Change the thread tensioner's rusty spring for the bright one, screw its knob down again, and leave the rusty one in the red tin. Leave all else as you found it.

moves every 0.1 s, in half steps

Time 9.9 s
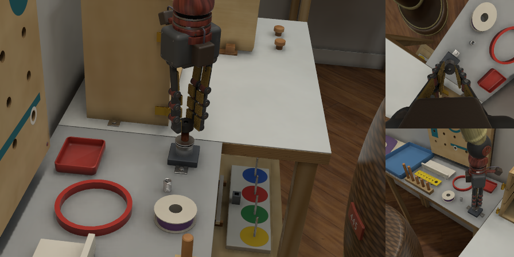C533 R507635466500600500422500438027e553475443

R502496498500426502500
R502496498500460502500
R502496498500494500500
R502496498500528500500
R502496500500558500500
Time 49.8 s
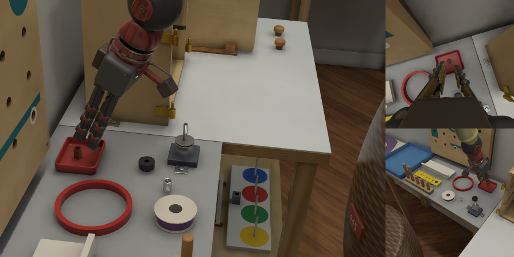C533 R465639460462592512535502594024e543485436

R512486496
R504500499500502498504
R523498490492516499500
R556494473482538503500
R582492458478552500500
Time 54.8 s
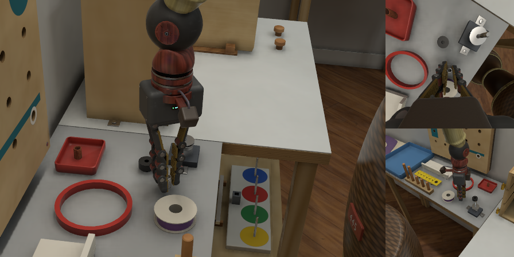C533 R499647442500600500593500537013e540482432

R502416502500498500500
R504408510500492500500
R508418521500482500500
R513446540500466500500
R518476558500452498500
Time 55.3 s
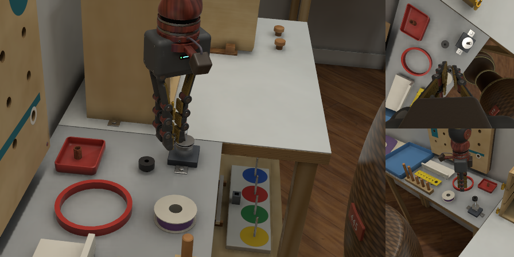C533 R501627446499600500587501549013e553468431

R522496569500440498500
R520498574502436500500
R521498565502444500500
R519498552502454500500
R514502536502466500500
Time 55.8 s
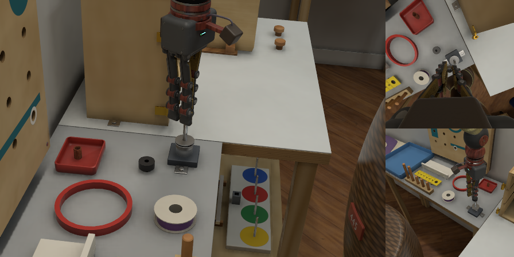C533 R506627463500600499553501585013e555469441

R508508521502478500500
R504510510502490500500
R502508502
hold
R504500497
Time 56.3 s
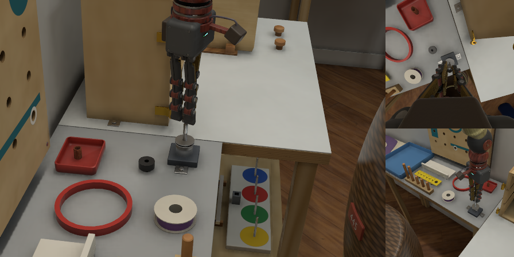C533 R507630466500600500544500590013e554470443

hold
hold
hold
R502500500
R502504500
R502508498
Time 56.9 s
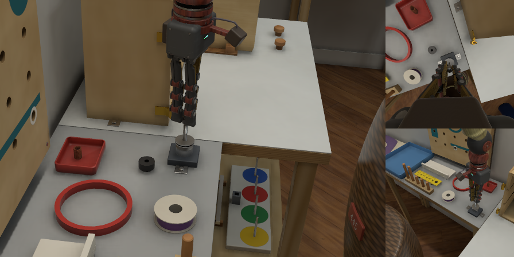C533 R507631467500600500544500590013e554471443

R502508498
R502508498
R502506500
R502506500
R502506498500500502500
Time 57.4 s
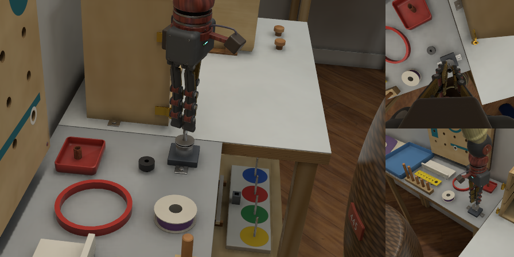C533 R507634467500600500544500590013e552473444

R502508498
R502508498
R500506500
R502506500
R502508498
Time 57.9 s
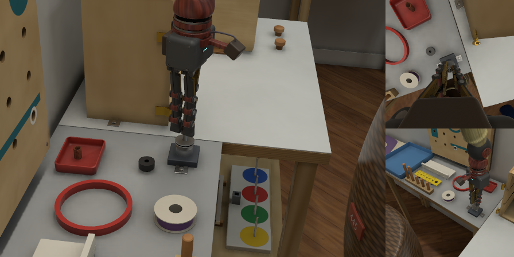C533 R507636467500600500544500590013e551475445

R504508497
R502508498
R502508498
R502506498
R502504500
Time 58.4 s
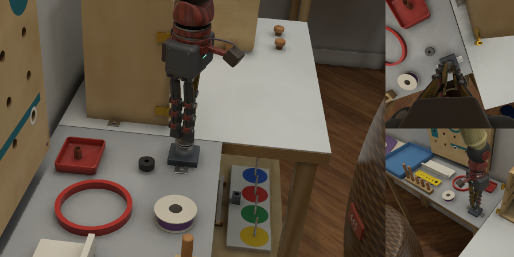C533 R506640466500600500544500590013e549477445

hold
hold
hold
R504498497500498500513
hold
R502498498500500500500
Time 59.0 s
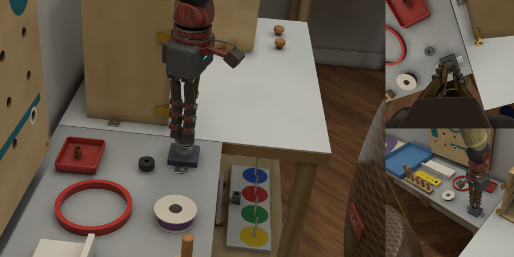C533 R507640466500600500543500590013e549477446

hold
hold
hold
hold
hold
R502488500
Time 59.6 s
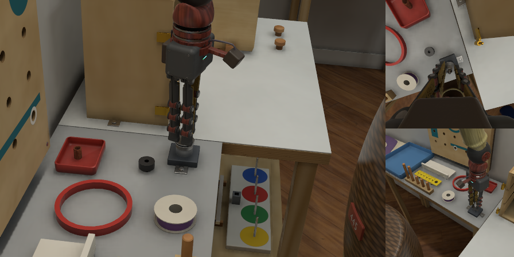C533 R507640466500600500544500590026e549477446

R502474500
R495456495
R486440488
R462448476500500500518
R429474461
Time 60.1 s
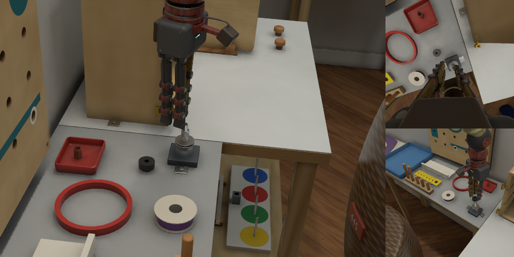C533 R501629463499600500544500590026e553471441

R424516456
R440552467
R470564481
R491554493
R500532498
